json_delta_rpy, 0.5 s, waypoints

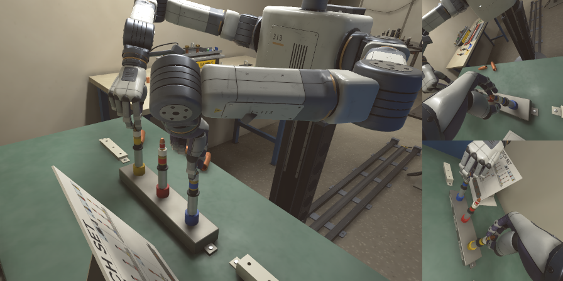R 579 -107 185, 0 0 -100, 71 70 0, 2, tips 14 38 124, 24 56 125, 6 53 124, -10 41 58, -21 40 53. L 577 126 181, 0 -1 -100, 75 66 -1, 23, tips 15 -28 124, 24 -66 125, 6 -66 125, -10 -40 66, -21 -39 60. Base. Camera 879 489 502, -60 -64 -48, -75 66 7

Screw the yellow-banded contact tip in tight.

{"right": {"position": {"x": -0.4, "y": 2.6, "z": -0.1}, "rotation": {"roll": -0.2, "pitch": 0.3, "yaw": -53.0}, "grip": 0.00, "thumb": {"thumb_x": 2.8, "thumb_y": 11.6, "thumb_z": -3.3}, "index": {"index_x": -1.7, "index_y": -6.5, "index_z": -1.9}, "middle": {"middle_x": 0.0, "middle_y": -2.0, "middle_z": -1.0}, "ring": {"ring_x": 0.0, "ring_y": 1.2, "ring_z": -1.5}, "little": {"little_x": 0.1, "little_y": 0.9, "little_z": -1.1}}, "left": {"position": {"x": 0.0, "y": 0.5, "z": 0.1}, "thumb": {"thumb_x": -0.1, "thumb_y": -0.2, "thumb_z": 0.0}, "index": {"index_x": 0.0, "index_y": 0.1, "index_z": 0.0}, "middle": {"middle_x": 0.7, "middle_y": 0.5, "middle_z": 0.3}, "ring": {"ring_x": 0.0, "ring_y": 0.0, "ring_z": -0.1}, "little": {"little_x": 0.3, "little_y": 0.1, "little_z": 0.1}}, "base": {"forward": -0.1, "left": 0.0, "turn_left": 0.0}}
